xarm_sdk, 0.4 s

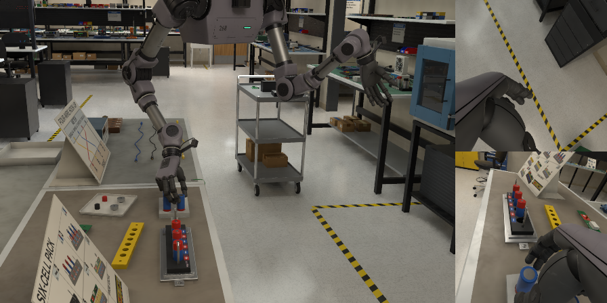R 182 -339 64, 34 15 -93, 41 -91 0, 42, tips 15 18 125, 23 75 125, 5 75 125, -11 40 66, -27 37 59. L 526 349 388, 81 -4 -58, 45 -61 66, 96, tips 15 12 123, 26 -105 124, 5 -106 125, -16 -106 122, -40 -102 103. Base. Camera 1371 -1272 672, -69 67 -29, 69 72 2
right.set_servo_cartesian([182.3, -339.2, 63.8, 179.9, -21.6, 24.0])
right.set_gripper_position(374)
right.move_thumb(15.2, 18.1, 124.5)
right.move_index(23.1, 75.5, 125.0)
right.move_middle(5.0, 75.3, 125.5)
right.move_ring(-11.3, 40.3, 66.1)
right.move_little(-27.0, 37.5, 59.3)
left.set_servo_cartesian([526.2, 348.6, 388.4, 131.6, -28.3, 64.4])
left.set_gripper_position(850)
left.move_thumb(15.0, 12.0, 123.1)
left.move_index(25.9, -105.4, 124.4)
left.move_middle(5.0, -106.2, 125.3)
left.move_ring(-16.1, -106.4, 121.7)
left.move_little(-39.7, -102.1, 103.2)
base.move(0.0, 0.0, 0.0)

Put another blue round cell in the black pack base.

right.set_servo_cartesian([182.3, -339.6, 63.6, 180.0, -21.6, 24.0])
right.set_gripper_position(271)
right.move_thumb(15.2, 25.8, 124.5)
right.move_index(22.6, 69.4, 125.0)
right.move_middle(5.0, 67.6, 125.5)
right.move_ring(-11.4, 40.5, 65.3)
right.move_little(-27.5, 37.3, 58.8)
left.move_thumb(15.0, 11.9, 123.1)
